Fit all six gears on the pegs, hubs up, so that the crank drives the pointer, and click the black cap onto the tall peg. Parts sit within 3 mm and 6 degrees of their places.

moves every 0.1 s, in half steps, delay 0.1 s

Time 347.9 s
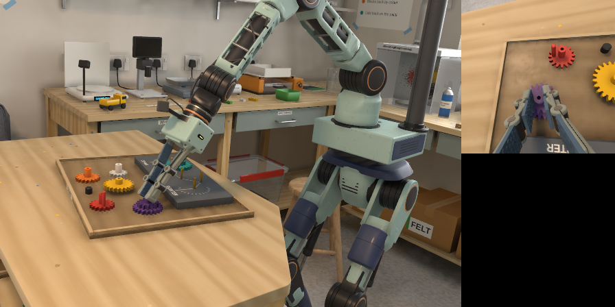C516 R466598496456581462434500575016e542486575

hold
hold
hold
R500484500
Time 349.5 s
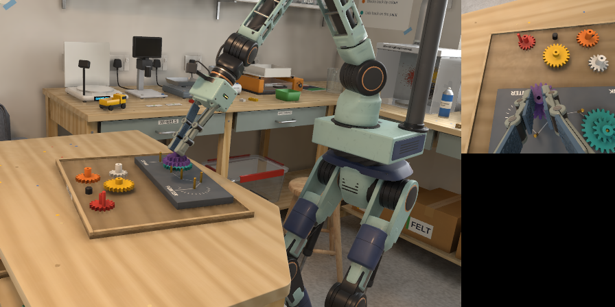C516 R478580529455581462436500577015e558463599

R507520517
R503512506
hold
hold
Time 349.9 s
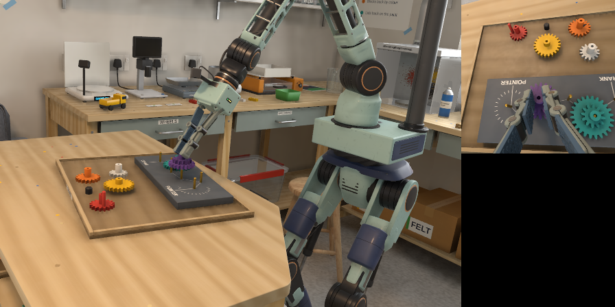C516 R480584535455581463436500577015e558463600

hold
R502508498500502500500
R502516498500506500500
R502522498500508500500
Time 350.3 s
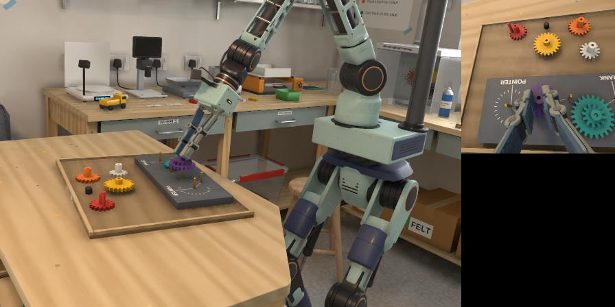C516 R480585534455582464437500578015e558463599

R502522498498508500500
R500524500500506500500
R500522500500504500500
R500518498
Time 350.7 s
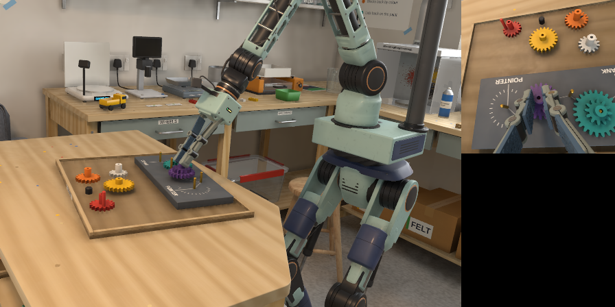C516 R480591534453581466441500581015e560465589

R500514498
R500508498
hold
hold
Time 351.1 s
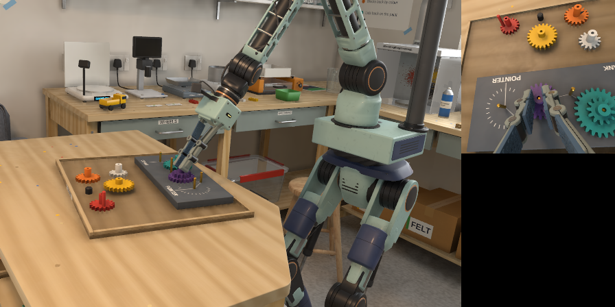C516 R480593534453581466442500581015e560466587

R500500498500500500512
hold
hold
R500500502
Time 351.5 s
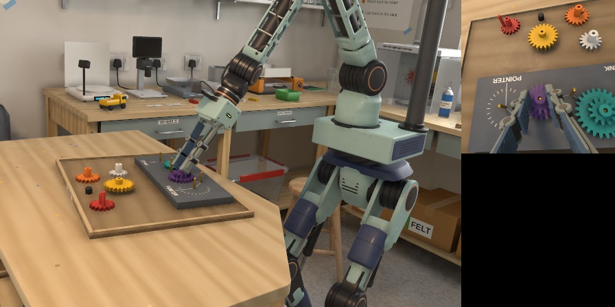C516 R480593534453581466442500581027e560466586

R500492502
R500476502
R481462495500502500500
R448460482500504500500
